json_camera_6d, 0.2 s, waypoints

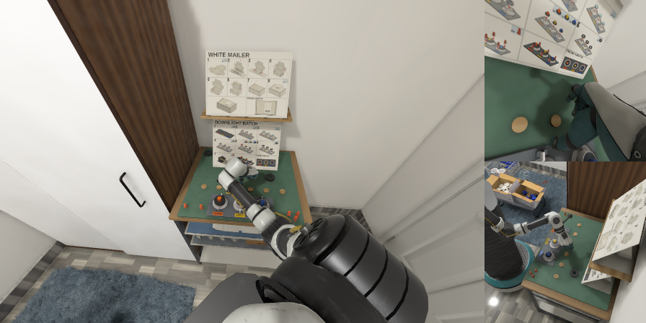R 24 103 871, 0 74 67, 59 -54 60, 51, tips 15 2 124, 15 92 126, 6 43 74, -10 40 66, -21 39 59. Base. Head -43 42. Camera 754, 0 -74 -67
{"arm": {"position": [0.024, 0.103, 0.871], "rotation": [-0.805, -0.399, 0.439, 0.593, -0.538, 0.599], "gripper": 0.051, "thumb": [0.015, 0.002, 0.124], "index": [0.015, 0.092, 0.126], "middle": [0.006, 0.043, 0.074], "ring": [-0.010, 0.040, 0.066], "little": [-0.021, 0.039, 0.059]}, "base": [0.000, 0.000, 0.000], "head": [-0.749, 0.732]}

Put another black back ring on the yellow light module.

{"arm": {"position": [0.055, 0.090, 0.886], "rotation": [-0.900, -0.294, 0.323, 0.436, -0.601, 0.670], "gripper": 0.051, "thumb": [0.015, 0.002, 0.124], "index": [0.015, 0.092, 0.125], "middle": [0.006, 0.043, 0.074], "ring": [-0.010, 0.040, 0.065], "little": [-0.021, 0.039, 0.060]}, "base": [0.000, 0.000, 0.000], "head": [-0.748, 0.732]}
